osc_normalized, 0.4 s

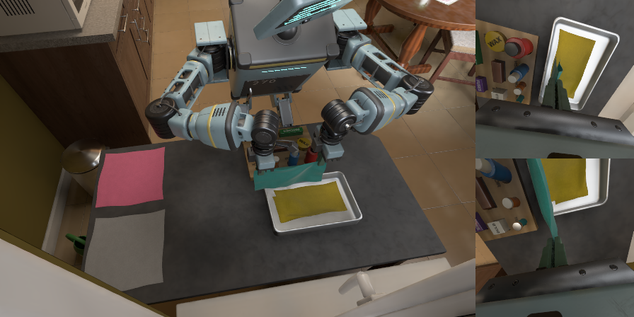R 506 -144 179, -1 -1 -100, 100 1 -1, 3. L 502 59 180, 0 0 -100, 100 1 0, 3. Base. Camera 976 -281 925, -58 8 -81, 15 99 -1

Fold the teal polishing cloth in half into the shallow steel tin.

[0.000, 0.000, 0.000, 0.000, 0.000, 0.000, 0.94, 0.000, 0.000, 0.000, 0.000, 0.000, 0.000, 0.94, 0.001, 0.281, 0.000]
